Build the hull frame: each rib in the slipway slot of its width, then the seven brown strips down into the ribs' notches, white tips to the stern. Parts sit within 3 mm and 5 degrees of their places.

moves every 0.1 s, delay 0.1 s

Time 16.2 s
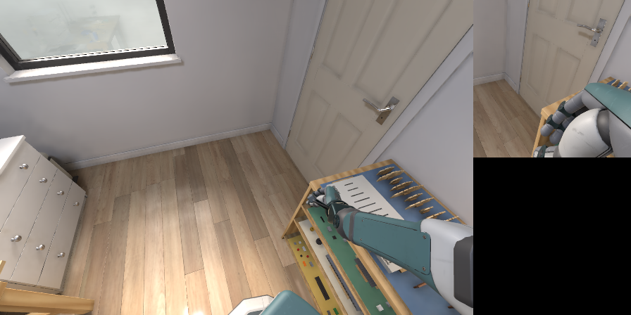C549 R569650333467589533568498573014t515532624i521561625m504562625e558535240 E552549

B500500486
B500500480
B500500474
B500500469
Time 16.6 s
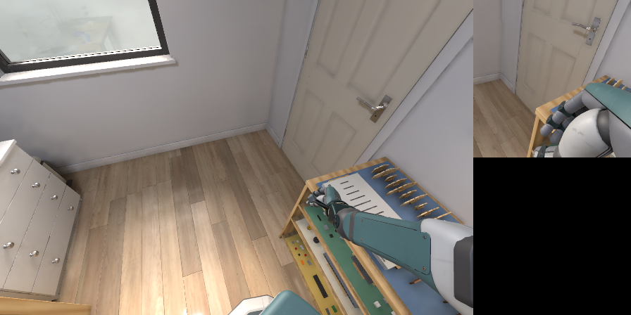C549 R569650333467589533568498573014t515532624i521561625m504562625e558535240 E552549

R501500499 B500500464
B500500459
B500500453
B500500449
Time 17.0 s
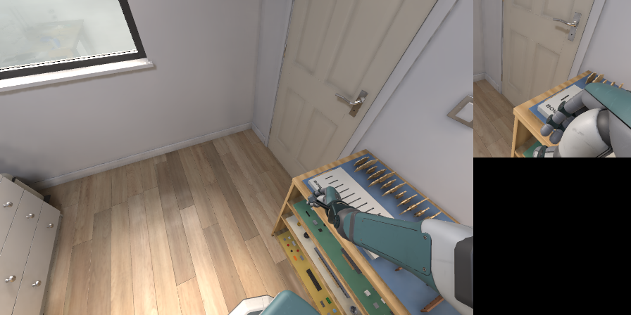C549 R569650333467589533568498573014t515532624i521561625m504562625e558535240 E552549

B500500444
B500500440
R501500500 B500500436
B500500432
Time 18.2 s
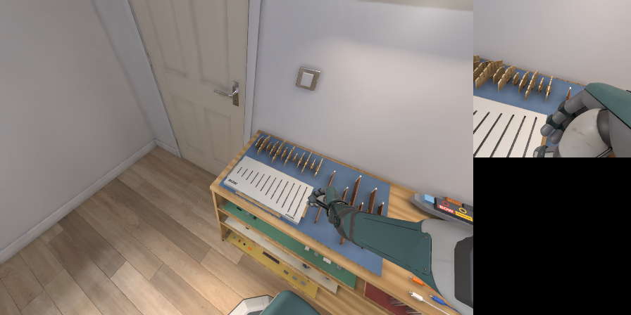C549 R569650333467589533568498573014t515532624i521561625m504562625e558535240 E552549

B500500410
B500500409
B500500408
B500500408
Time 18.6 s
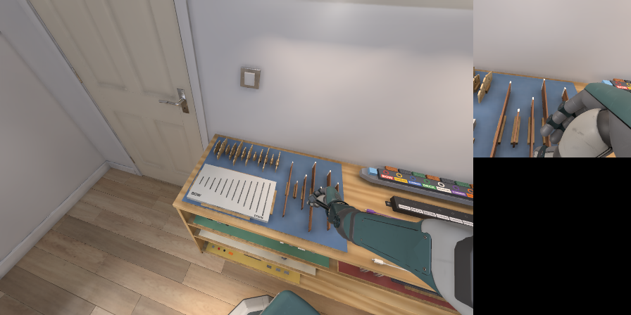C549 R569650333467589533568498573014t515532624i521561625m504562625e558535240 E552549

B500500409
B500500410
B500500410
B500500411
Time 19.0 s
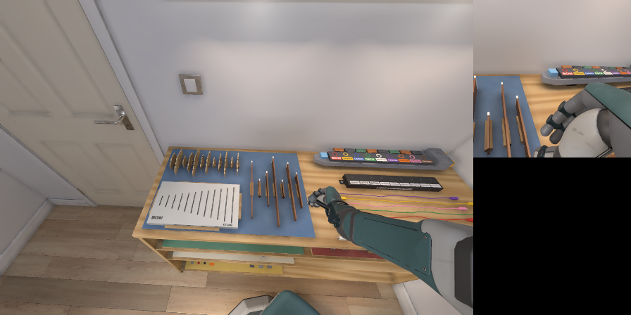C549 R569650333467589533568498573014t515532624i521561625m504562625e558535240 E552549

B500500414
B500500416
B500500418
B500500421
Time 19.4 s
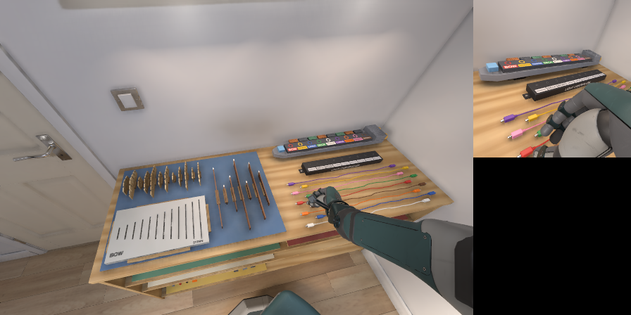C549 R569650333467589533568498573014t515532624i521561625m504562625e558535240 E552549

B500500424
B500500428
B500500432
B500500435
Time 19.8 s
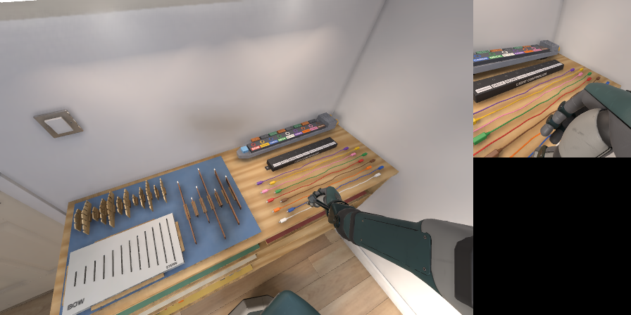C549 R569650333467589533568498573014t515532624i521561625m504562625e558535240 E552549

B500500439
B500500444
B500500449
R500500500 B500500453
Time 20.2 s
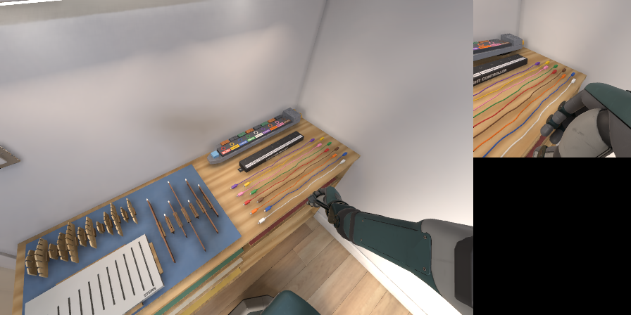C549 R569650333467589533568498573014t515532624i521561625m504562625e558535240 E552549

B500500458
B500500463
B500500469
B500500474
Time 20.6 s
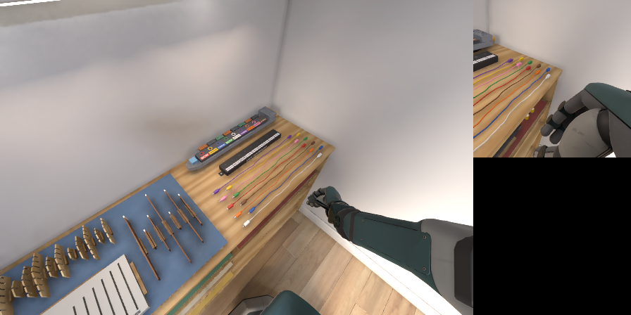C549 R569650333467589533568498573014t515532624i521561625m504562625e558535240 E552549

R500500500 B500500480
R499500500 B500500485
B500500491
hold
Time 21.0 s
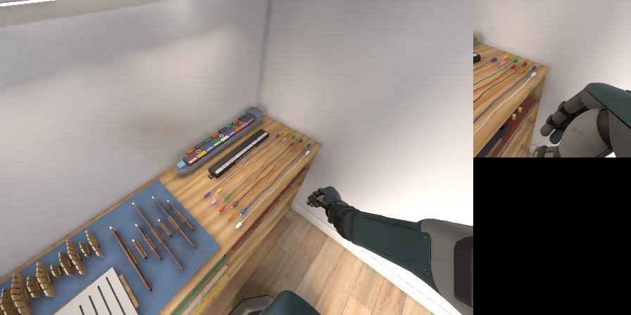C549 R569650333467589533568498573014t515532624i521561625m504562625e558535240 E552549

hold
hold
B498500500
B493500501
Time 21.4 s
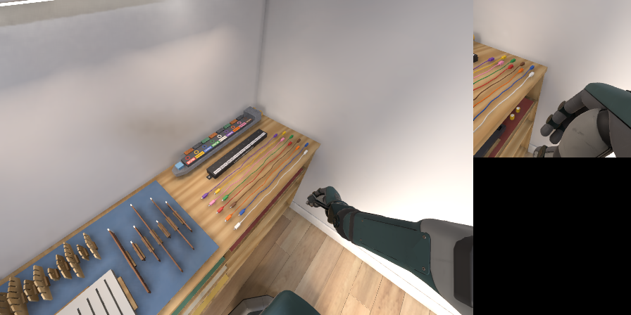C549 R569650333467589533568498573014t515532624i521561625m504562625e558535240 E552549

B486500501
B479500503
B472500504
B466500505
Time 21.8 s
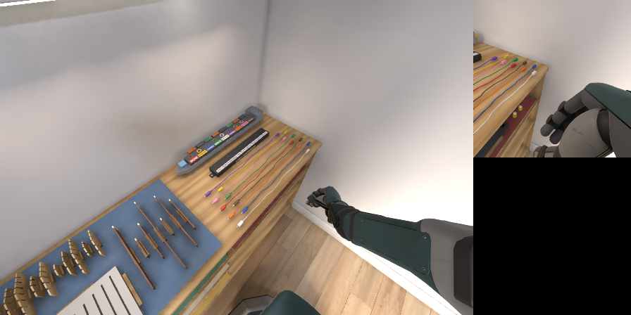C549 R568650333467589533568498573014t515532624i521561625m504562625e557535240 E552549

B459500505
B453500505
B448500506
B443500507
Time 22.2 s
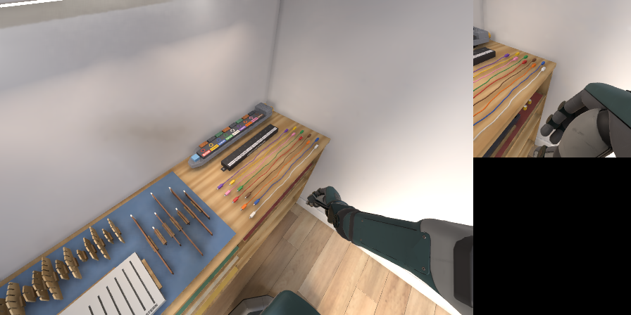C549 R569650333467589533568498573014t515532624i521561625m504562625e555535239 E552549

B438499508
B434499509
B431499508
B428500507
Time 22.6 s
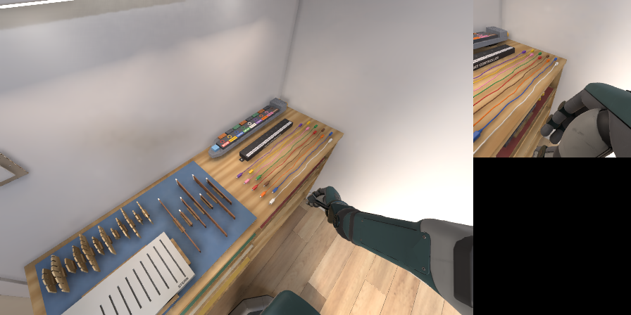C549 R569650333467589533568498573014t515532624i521561625m504562625e555535238 E552549

B426500508
B424499509
B423499510
B423499508
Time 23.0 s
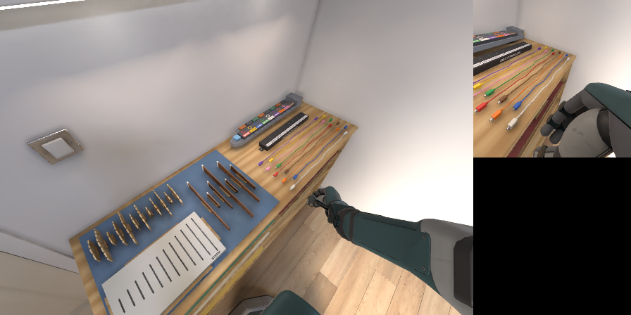C549 R569650333467589533568498573014t515532624i521561625m504562625e554535238 E552549

B423499508
B424499508
B426500508
B430500507
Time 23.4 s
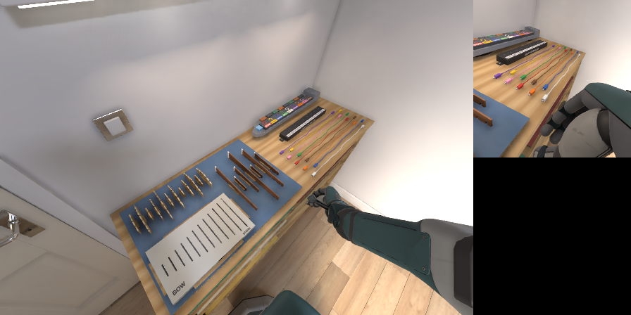C549 R569650333467589533568498573014t515532624i521561625m504562625e555535238 E552549

B433499509
B436499509
B440500506
B445500504
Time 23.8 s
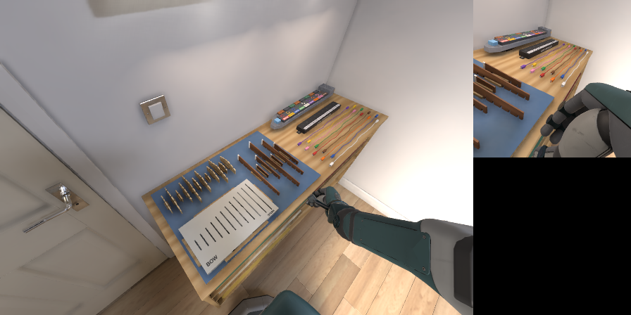C549 R569650333467589533568498573014t515532624i521561625m504562625e556535239 E552549

B450500506
B456500507
B462500505
B469500504
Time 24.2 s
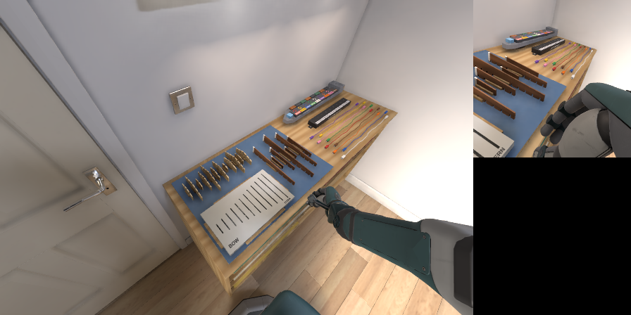C549 R569650333467589533568498573014t515532624i521561625m504562625e557535240 E552549

B475500503
B482500502
B490500502
hold
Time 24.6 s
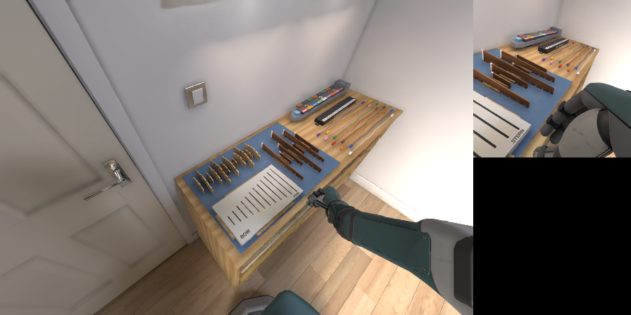C549 R569650333467589533568498573014t515532624i521561625m504562625e558535241 E552549

hold
hold
hold
hold
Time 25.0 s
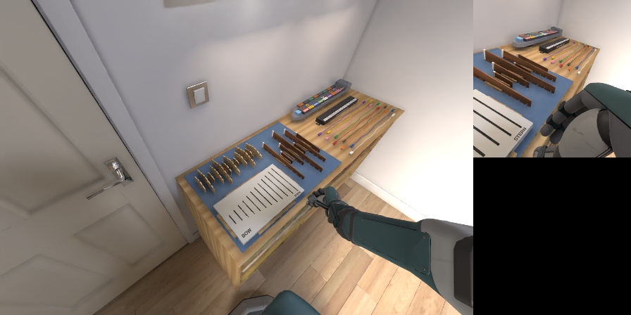C549 R569650333467589533568498573014t515532624i521561625m504562625e558535240 E552549

hold
R498500504500500501500
R496501508501500501500
R493501517502500502500
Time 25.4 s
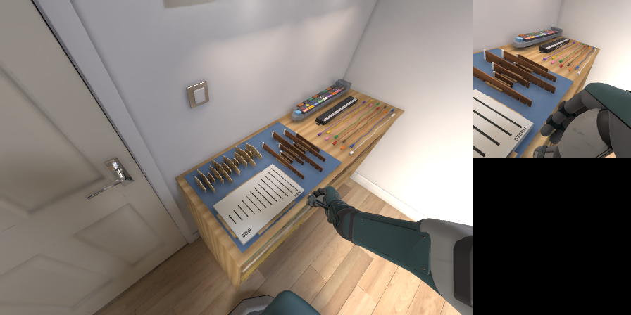C549 R568650333467589533568499573014t515532624i521561625m504562625e558535241 E552549

R489502525503501504500
R484503535504501506500
R480504543505501507500
R477504550505501507500
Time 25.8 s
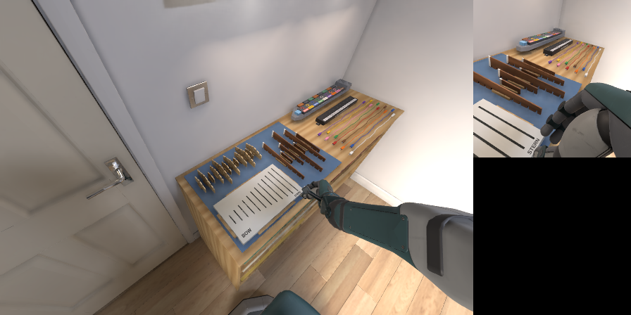C549 R563651345462585537569500572014t515532624i521561625m504562625e557539252 E552549

R475504553506501508500
R474504555506501508500
R474504555507501509500
R474504556507502509500
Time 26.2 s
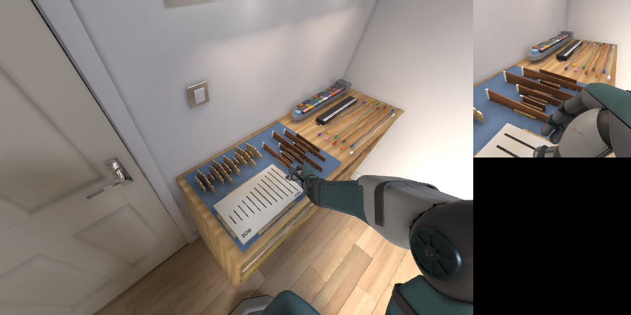C549 R552652367453577543570502572014t515532624i521561625m504562625e555547267 E552549

R474505556507502509500
R474505556507501508500
R475505555507501508500
R476507551506501508500
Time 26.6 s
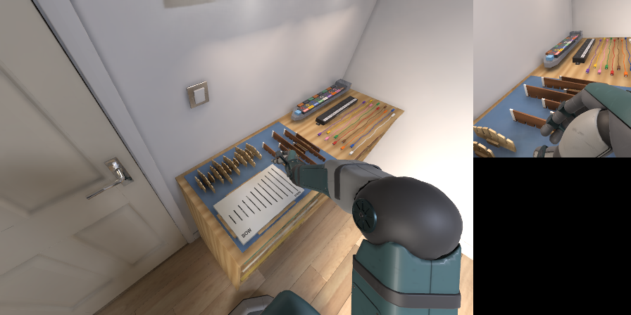C549 R540654390445567550571505571014t515532624i521561625m504562625e551560280 E552549

R478511546505501507500
R482516536504500505500
R486518525503500503500
R491516514
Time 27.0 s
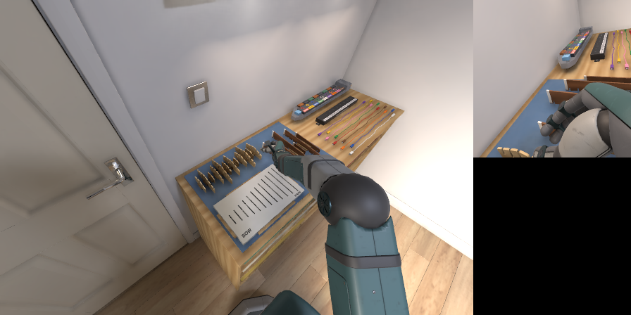C549 R531659407440559554570507571014t515532624i521561625m504562625e548574290 E552549

R495511508501500501500
hold
R500501501500500500500
hold
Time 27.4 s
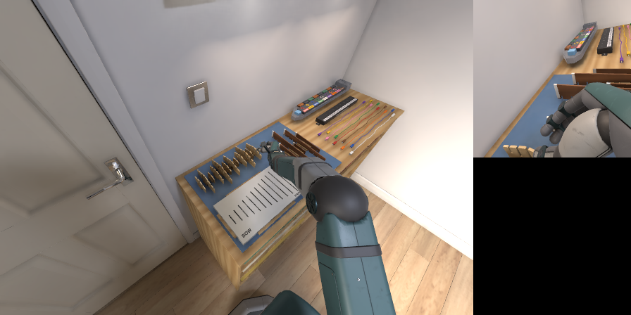C549 R529663411439558554570507571014t515532624i521561625m504562625e547577292 E552549

hold
R499504502
R496507504
R493512507500499501500
R492513509
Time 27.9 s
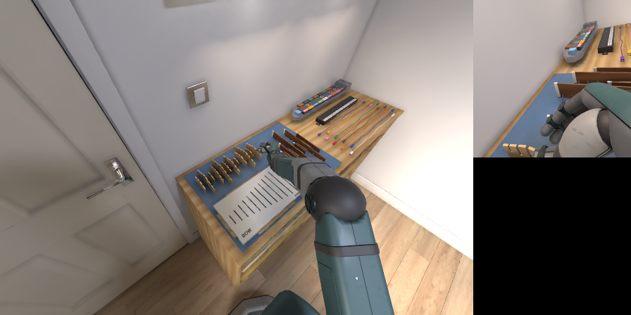C549 R528664411439558554570507571014t515532624i521561625m504562625e547579293 E552549

R493514509
R494511508
R496508505
R498505503t500505500i500495500m500496500
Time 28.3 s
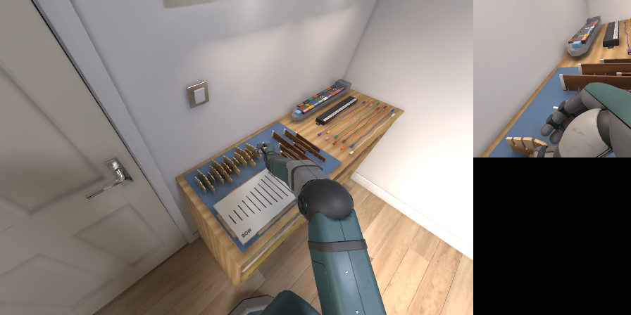C549 R525670415438557553569508572014t515532624i521561625m504562625e545586296 E552549

R499502502500500500500
Rt500505500i500494500m500496500
R500501501t500505500i500494500m500496500
Rt500505500i500494500m500496500
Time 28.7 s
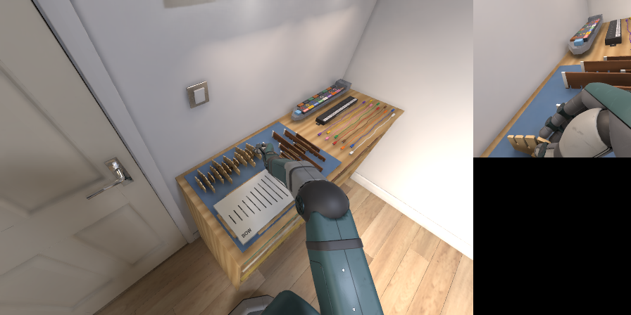C549 R524671416438557553569508572005t515536625i521556626m504558625e545587296 E552549

Rt500501500i500498500m500496501
R500500500t500500499m500495500
Rt500505499i500495499m500500499
Rt500510497i499493498m500500499
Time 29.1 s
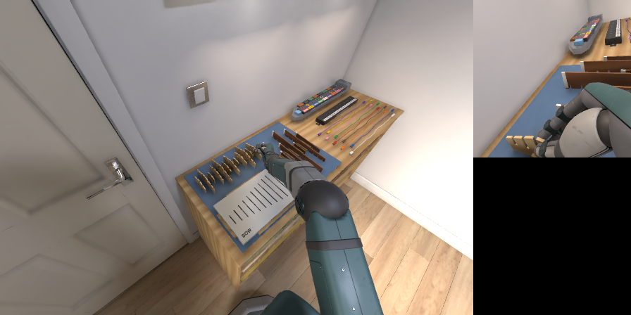C549 R525671416438557553569508572002t515537625i521554626m504554626e545588296 E552549

Rt500513497i499492498m500500499
R500497500i499492497m500498499
R500493499t501510497
R502485497
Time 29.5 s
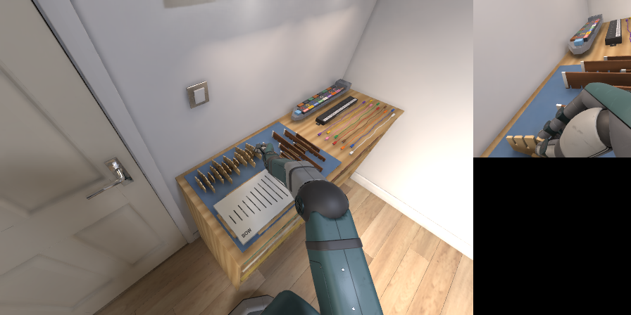C549 R524671416438557553569508572000t515539625i521553626m504554625e545587296 E552549

R504477494
R510470489500501499500
R516469484500501498500
R525474479499502497500
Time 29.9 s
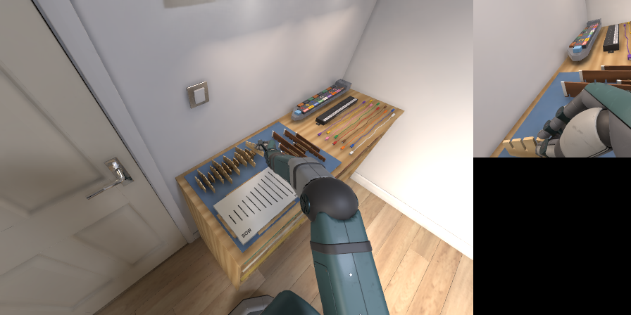C549 R528661413439558554570507571000t515539625i521553626m504555625e547576291 E552549

R533482476498502496500
R539489475497503495500
R541494474496503494500
R541497474496503494500
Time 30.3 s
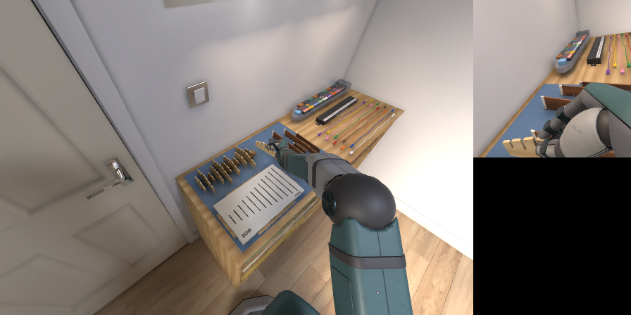C549 R542654404444563554573505569000t515539625i521553626m504555625e553565285 E552549

R541498474497503494500
R541497475497503494500
R541497475497503495500
R536497478497503495500
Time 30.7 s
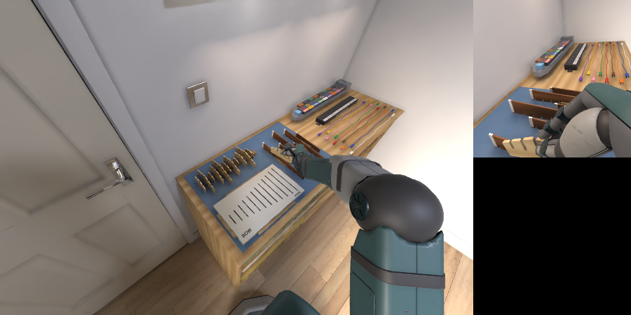C549 R557654394451569554575502566000t515539625i521553626m504555625e557560280 E552549

R530498482497502496500
R522499487498502497500
R515499491499501498500
R509500495
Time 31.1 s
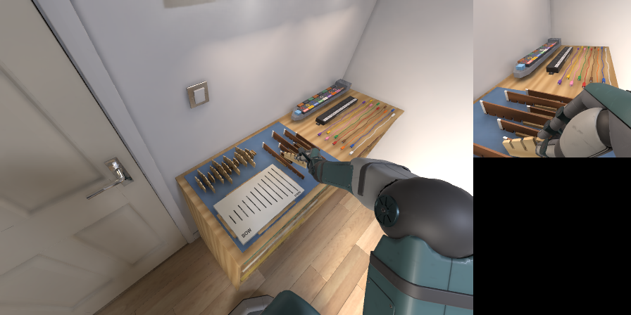C549 R570653387457573553578499563000t515539625i521553626m504555625e562556275 E552549

hold
hold
hold
B496500501
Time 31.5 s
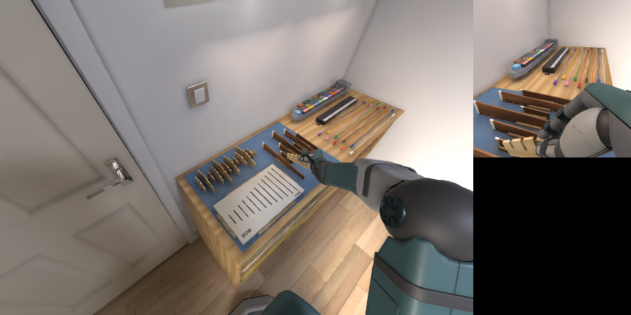C549 R572653386458574553578499563000t515539625i521553626m504555625e562556275 E552549

B486500501
B471500502
B457500503
B446500505
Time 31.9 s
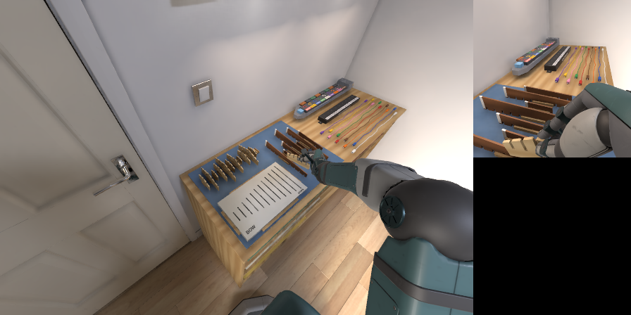C549 R571653386458574553578499563000t515539625i521553626m504555625e562556275 E552549

R500499499500500500500 B440500506
B438500506
B441500505
B449500504
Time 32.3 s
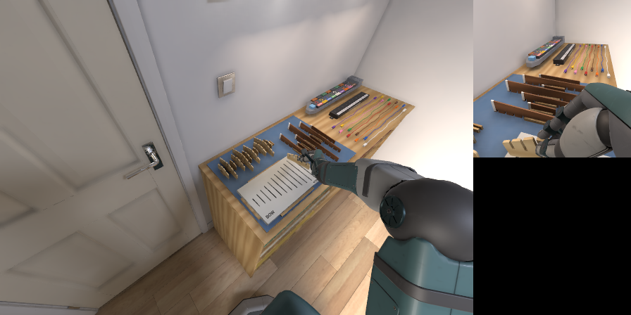C549 R572653386458574553578499563000t515539625i521553626m504555625e565556277 E552549

B461500503
B476500502
hold
hold
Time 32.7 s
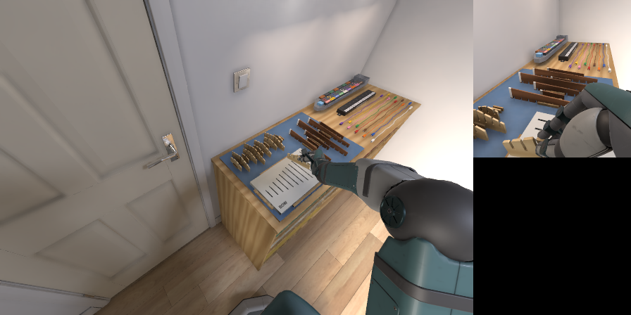C549 R572653386458574553578499563000t515539625i521553626m504555625e564555276 E552549

hold
hold
hold
hold
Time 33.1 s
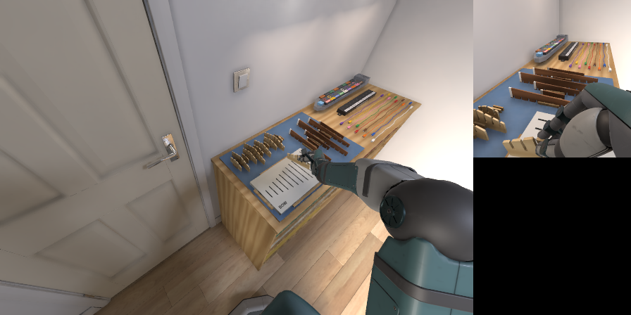C549 R572653386458574553578499563000t515539625i521553626m504555625e563556275 E552549

R503504499499501501500
R505508498
R507512497499502501500
R508515496498503502500
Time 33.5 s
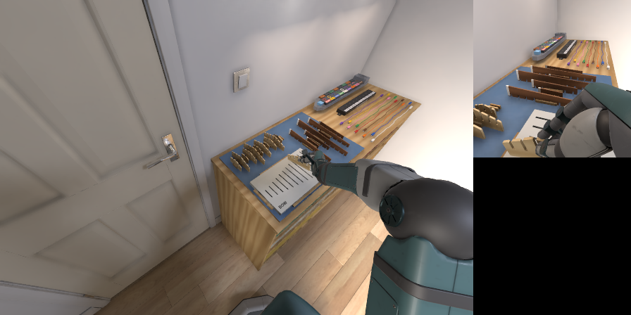C549 R573656385458574553579501561000t515539625i521553626m504555625e563557276 E552549

R508515496
R506513497499502501500
R503509499
R501506500
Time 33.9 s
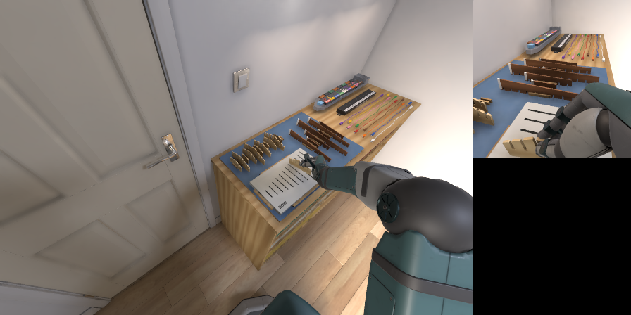C549 R576661384458574553581504559000t515539625i521553626m504555625e564559278 E552549

R500505500
R500506499
R500504498
R500502496
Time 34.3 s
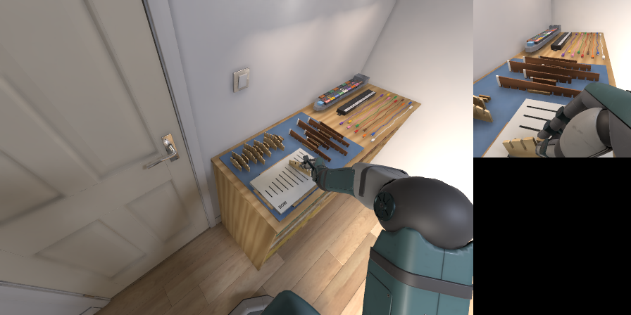C549 R576663384458574553581503559000t515539625i521553626m504555625e565560279 E552549

R500500496t502510497m500496498
R500501496
R500502496
R500502496
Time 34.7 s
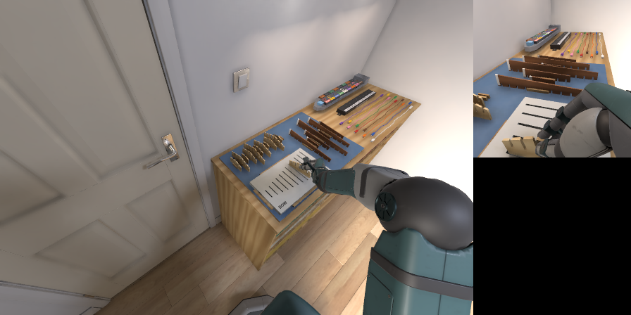C549 R576664382458574553581503559000t515539625i521553626m504554625e565560279 E552549

hold
hold
hold
hold
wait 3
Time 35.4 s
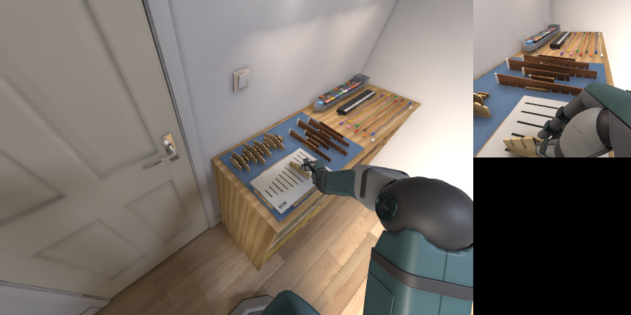C549 R576664382458574553581503559000t515539625i521553626m504554625e565559279 E552549

R497502504
R495504508501500501500
R496505506
R500505502
R502505499
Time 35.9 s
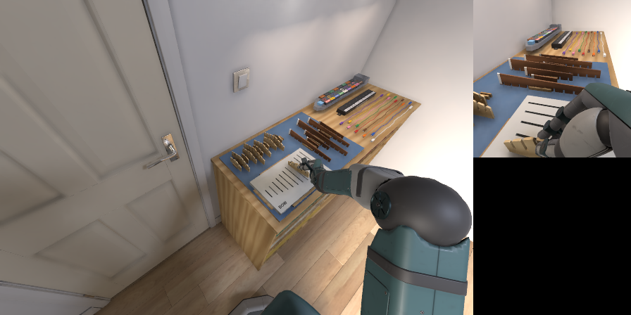C549 R574665384458573553580504559000t515539625i521553626m504554625e565561280 E552549

R502507498499500499500
R502508497
R502509497
R502507498499500500500
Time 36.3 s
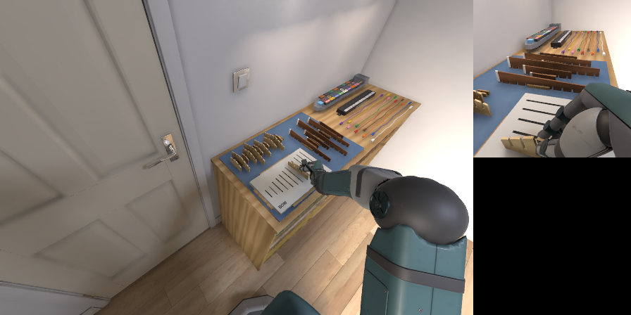C549 R575667383458574553580503559000t515539625i521552626m504554625e565562281 E552549

hold
hold
hold
hold
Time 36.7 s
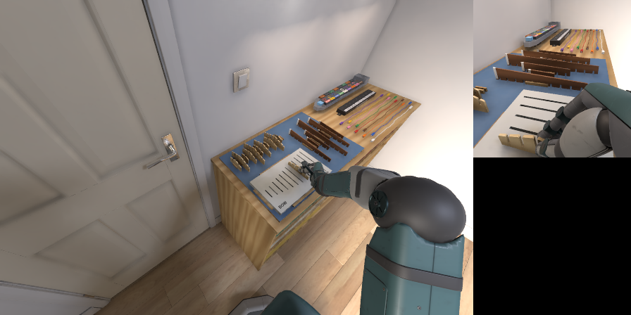C549 R576669383458574552581504559000t515539625i521552626m504555625e565563281 E552549

R501499500t501508498i499495499m501497499
Rt500503499i500498499m500499499
R501499500t500499500i500501500m500501500
R500498500t500497500i500504500m499503500
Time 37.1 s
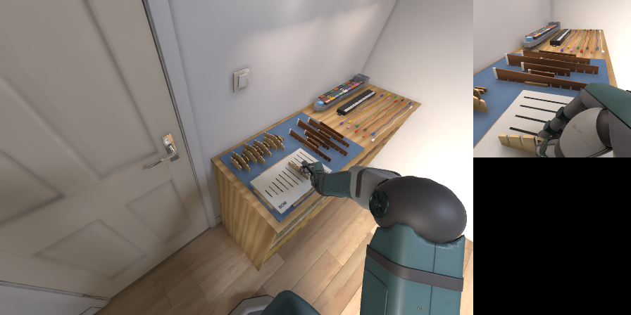C549 R576669383458574552581504559001t515538625i521553626m504555625e565563281 E552549

R501495499t500496500i500505500m500505500
R501490498500500500500
R498483497i500504500m500501500
R491478497501499501500t500497499i500505499m500502500
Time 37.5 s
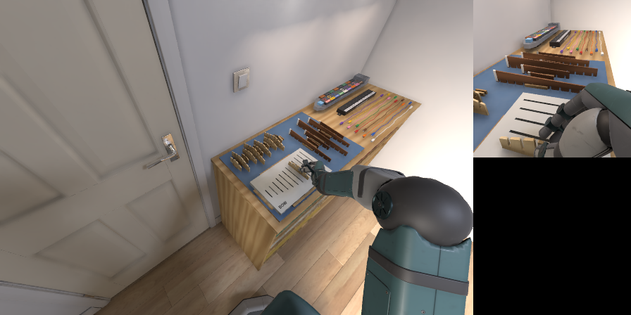C549 R576666382458574552581504559009t515534625i521558626m504559625e565561280 E552549

R474483501502498503500
R458491505503496505500t500499499
R445498509503495506500i500501500
R439500511504495507500
